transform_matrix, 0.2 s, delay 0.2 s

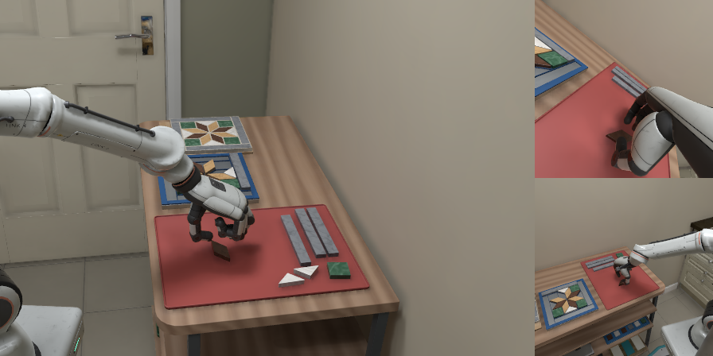R 475 316 33, 0 1 -100, 97 24 0, 17, tips 24 39 155, 24 94 156, 9 62 105, -14 57 94, -30 56 85. Base. Camera 520 -858 891, 4 86 -50, 100 -1 6
matrix: -0.241 0.971 -0.002 0.475 0.970 0.241 0.013 0.316 0.013 0.002 -1.000 0.033; gripper: 0.017; thumb: 0.024 0.039 0.155; index: 0.024 0.094 0.156; middle: 0.009 0.062 0.105; ring: -0.014 0.057 0.094; little: -0.030 0.056 0.085
base: 0.000 0.000 0.000

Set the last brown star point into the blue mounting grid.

matrix: -0.223 0.975 0.000 0.477 0.975 0.223 -0.001 0.309 -0.001 0.000 -1.000 0.024; middle: 0.009 0.062 0.106
